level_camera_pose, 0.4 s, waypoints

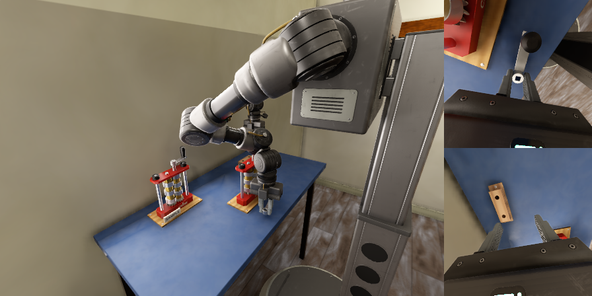R 161 392 1078, 0 100 -1, 76 0 -66, 68. L 144 517 644, 0 100 0, 88 0 -48, 22. Base. Camera 553, -2 37 93, 100 5 0
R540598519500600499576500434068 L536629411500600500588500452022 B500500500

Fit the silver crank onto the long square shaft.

R540598520 L536592428500600500587500451001
